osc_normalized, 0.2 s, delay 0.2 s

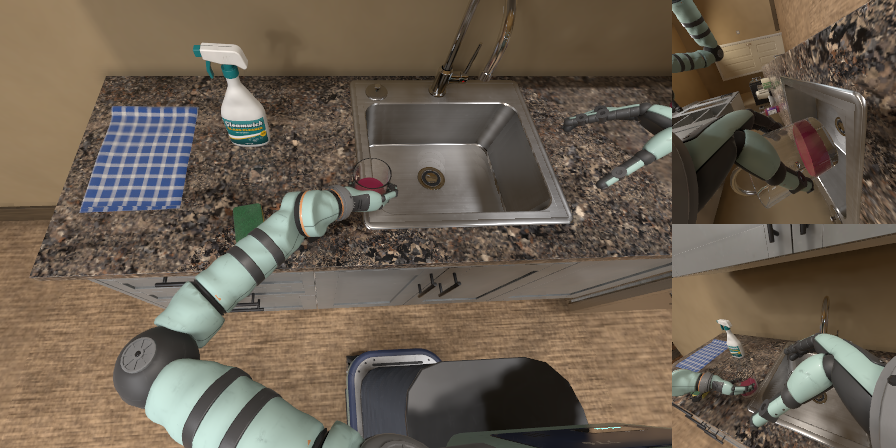R 410 -53 364, -4 79 -62, 100 3 -2, 81, tips 13 -10 103, 18 89 104, 3 90 105. L 516 189 111, 80 -23 -56, 23 97 -8, 68, tips 13 0 105, 18 -80 106, 3 -81 105. Camera 169 302 673, 42 -6 -90, -5 -100 4

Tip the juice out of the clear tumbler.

[0.000, -0.003, 0.000, 0.000, 0.000, 0.000, -1.00, 0.000, 0.000, 0.000, 0.000, 0.000, 0.000, 0.000, 0.000, 0.000, 0.066, -0.290, 0.002, -0.070, 0.113, -0.007, -0.34, 0.000, 0.000, 0.000, 0.000, 0.000, 0.000, 0.000, 0.000, 0.000]
